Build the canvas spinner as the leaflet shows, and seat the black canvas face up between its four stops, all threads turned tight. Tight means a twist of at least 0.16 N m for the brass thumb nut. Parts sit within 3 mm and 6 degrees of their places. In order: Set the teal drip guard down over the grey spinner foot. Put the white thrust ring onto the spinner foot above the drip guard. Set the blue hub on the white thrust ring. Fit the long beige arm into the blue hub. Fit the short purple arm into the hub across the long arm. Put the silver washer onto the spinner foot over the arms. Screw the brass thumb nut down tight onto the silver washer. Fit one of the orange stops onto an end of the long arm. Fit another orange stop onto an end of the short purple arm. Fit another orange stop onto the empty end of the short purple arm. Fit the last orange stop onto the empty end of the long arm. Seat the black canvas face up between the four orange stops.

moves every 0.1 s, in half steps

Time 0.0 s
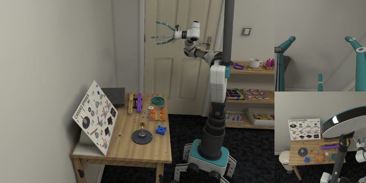C530 R532607655405507531532503595175t500404700i583548700m417548700e616654702

R502498496
R502492496
R503484495e523484507
R504470493e534464508
R505454494502500501500e544448507
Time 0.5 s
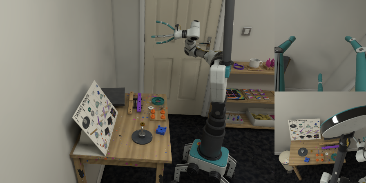C530 R532605655405507532532504595175t500404700i583548700m417548700e617651702

R505444494e545442505
R503436495e541436503
R500432496500500500500e538432501
R500432496e534436499
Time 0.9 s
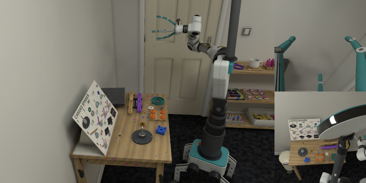C530 R533595655405506532532503595175t500404700i583548700m417548700e623639702

R500438496e533442501
R499444497e531446500
R501444498e530448502
R500450496e529454501
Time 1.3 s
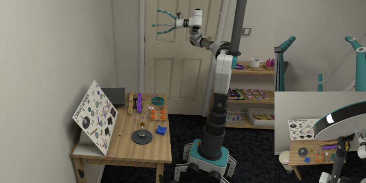C530 R533585655405506532532503595175t500404700i583548700m417548700e626628701

R500448496e527452500
R499446497e525450499
R499440497e524446501
R499444497e524446501
